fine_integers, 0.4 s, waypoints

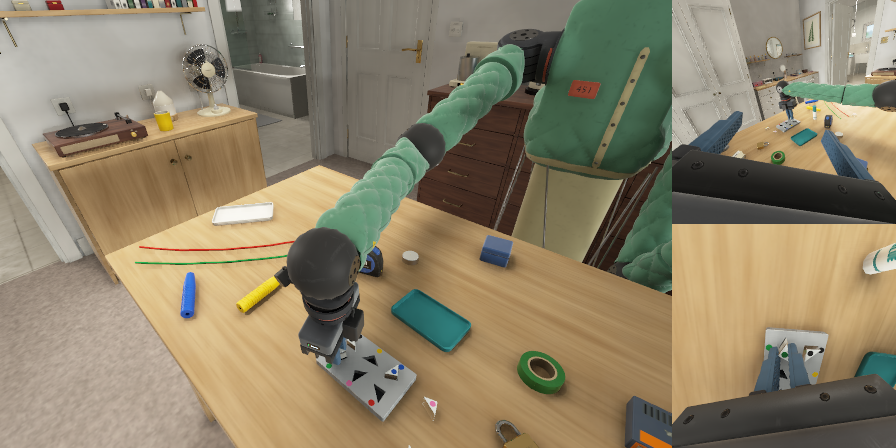R 1061 -170 33, -12 -3 -99, -95 -28 12, 13. L 639 201 318, 76 -65 -7, -62 -69 -37, 110. Camera 1304 54 498, -63 -55 -55, -65 76 -3
106142,-16954,3279,24414,-18176,-1124,1270,63940,20141,31800,18443,-11113,19761,11000

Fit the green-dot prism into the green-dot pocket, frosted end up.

106289,-16882,2987,24663,-18299,-734,0,63943,20148,31798,18427,-11106,19755,11000
